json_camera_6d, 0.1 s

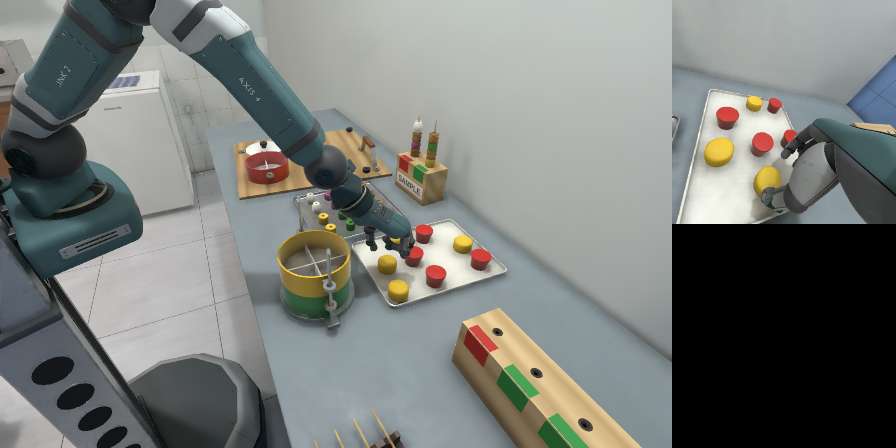R 110 54 725, 8 66 75, 93 22 -29, 31, tips 15 16 124, 15 79 125, 6 44 74. Base. Camera 1382, -2 -81 -58
{"arm": {"position": [0.110, 0.054, 0.725], "rotation": [0.353, -0.719, 0.599, 0.932, 0.219, -0.287], "gripper": 0.031, "thumb": [0.015, 0.016, 0.124], "index": [0.015, 0.079, 0.125], "middle": [0.006, 0.044, 0.074]}, "base": [0.000, 0.000, 0.000]}

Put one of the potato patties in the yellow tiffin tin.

{"arm": {"position": [0.109, 0.060, 0.729], "rotation": [0.354, -0.718, 0.600, 0.932, 0.220, -0.287], "gripper": 0.031, "thumb": [0.015, 0.015, 0.124], "index": [0.015, 0.079, 0.125], "middle": [0.006, 0.044, 0.074]}, "base": [0.000, 0.000, 0.000]}
